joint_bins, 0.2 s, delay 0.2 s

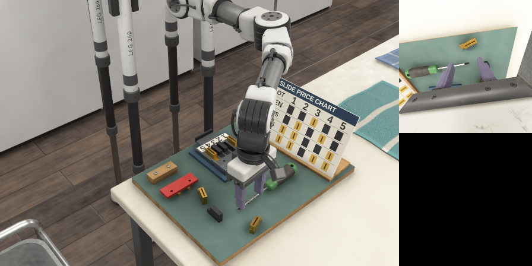R joints -12 96 93 61 -96 -90 -63, 864 -207 88, 1 1 -100, 24 -97 -1, 53. Torso joints 655. Camera 1483 -721 915, -66 41 -63, 52 85 0

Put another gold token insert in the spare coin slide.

132 126 129 120 130 129 125 122 128
